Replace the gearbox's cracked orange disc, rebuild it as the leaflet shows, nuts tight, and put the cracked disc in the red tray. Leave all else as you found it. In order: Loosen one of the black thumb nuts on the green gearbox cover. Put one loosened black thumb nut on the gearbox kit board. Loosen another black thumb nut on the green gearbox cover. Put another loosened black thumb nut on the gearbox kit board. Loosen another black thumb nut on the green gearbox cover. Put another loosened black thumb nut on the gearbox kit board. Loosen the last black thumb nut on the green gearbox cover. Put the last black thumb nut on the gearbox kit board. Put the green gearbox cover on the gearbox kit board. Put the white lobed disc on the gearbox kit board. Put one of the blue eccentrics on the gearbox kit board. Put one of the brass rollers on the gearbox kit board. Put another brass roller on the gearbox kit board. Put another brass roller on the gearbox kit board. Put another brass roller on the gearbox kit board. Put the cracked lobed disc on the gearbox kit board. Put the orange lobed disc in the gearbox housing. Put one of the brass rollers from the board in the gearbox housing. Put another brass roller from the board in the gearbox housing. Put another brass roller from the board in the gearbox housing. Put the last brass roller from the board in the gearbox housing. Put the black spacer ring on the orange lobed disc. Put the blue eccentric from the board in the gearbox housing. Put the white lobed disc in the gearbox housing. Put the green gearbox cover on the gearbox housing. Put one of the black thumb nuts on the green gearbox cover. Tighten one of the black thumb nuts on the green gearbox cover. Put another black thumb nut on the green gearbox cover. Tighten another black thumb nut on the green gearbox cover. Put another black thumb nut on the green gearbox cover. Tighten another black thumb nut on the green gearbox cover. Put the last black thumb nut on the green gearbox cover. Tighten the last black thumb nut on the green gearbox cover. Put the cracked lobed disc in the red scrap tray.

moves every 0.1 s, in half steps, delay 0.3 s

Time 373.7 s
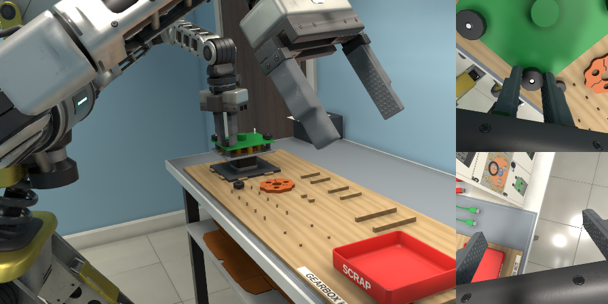C516 R531528347541583462432500427110e449516346 L495573518500600500557500418023e452502574

L500500500500620502500e504516504
L500500500500620500500
L500500500500620500500e502512504
L500500500500620500500
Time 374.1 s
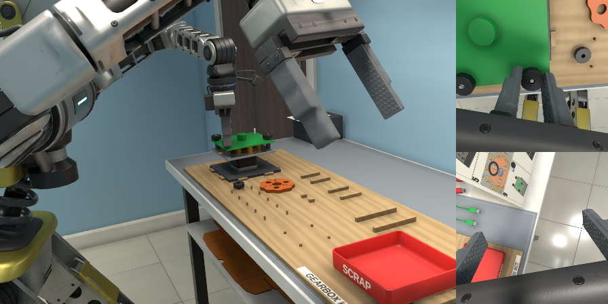C516 R531528347541583462432500427110e449516346 L495573518500600500472500404023e453506575

L500500500500622500500
L500500500500622500500e502512504
L500500500500620500500
L500500500500620500500
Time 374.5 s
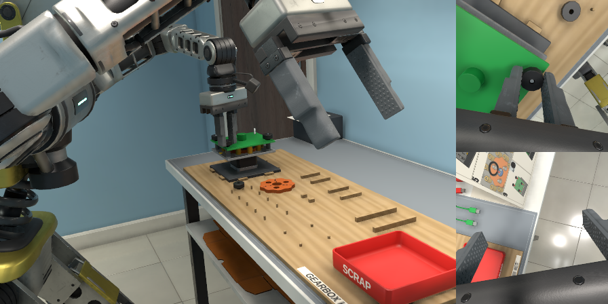C516 R531528347541583462432500426110e449516346 L495573518500600500413500451023e454510576

L500500500500620500500e502510502
L500500500500620500500
L500500500500622500500
L500500500500622500500e502510502
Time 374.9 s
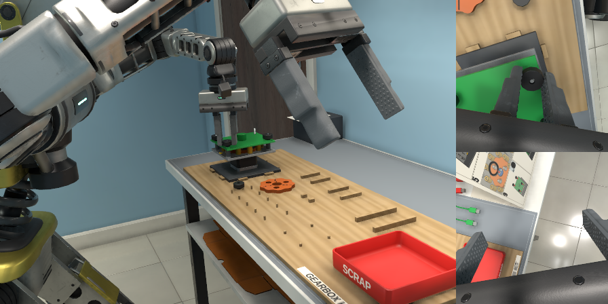C516 R531528347541583462432500426110e449516346 L495574518500600500411500546023e454512577

L500500500500620500500
L500500500500620500500e502508502
L500500500500622500500
L500500500500622500500e502508500
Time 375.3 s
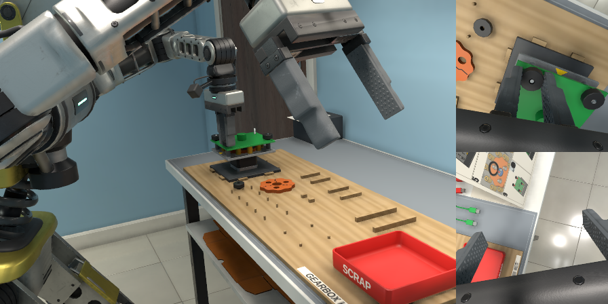C516 R531527347541583462432500426110e449516346 L495574518500600500480500598023e454515577

L500500500500612502500
L500500500500570502500
L500500500500526500500
hold
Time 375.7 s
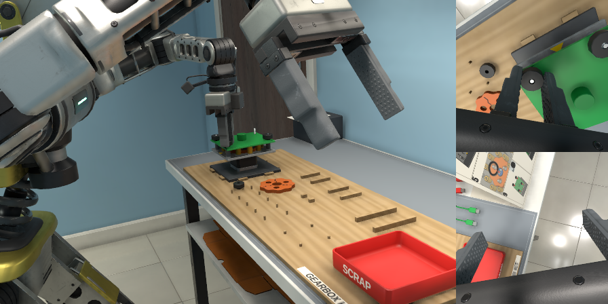C516 R531528347541583462432500427110e449516346 L495574518500600500559500581023e455517578

hold
L500500500500496500515
L500500500500484500511
L500500500500444500500
